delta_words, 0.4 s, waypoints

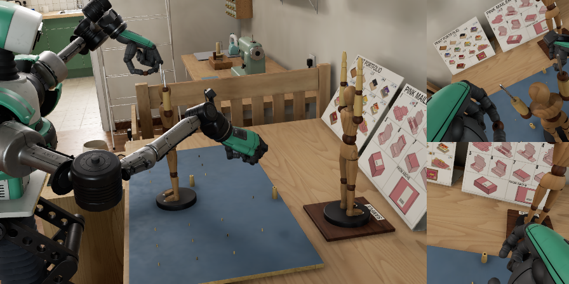R 53 521 1209, 2 89 46, 100 0 -5, 17, tips 18 24 106, 17 70 108, 6 44 74, -10 40 66, -22 39 59. L -211 300 1331, 3 99 -10, -95 -1 -31, 4, tips 18 -33 106, 19 -59 108, 7 -45 63, -10 -43 56, -22 -42 51. Base. Camera 679, -3 36 93, 100 7 0

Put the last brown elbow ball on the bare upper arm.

R right 54 down 72 away 18 tipaway 6 cw 7 tipright 1 close 1t500500500i500500500m500500500r500500499l500500500 L right 42 up 44 near 17 cw 8 close 4t500497499i501505497m500501500r500500500l500500500 B500500500
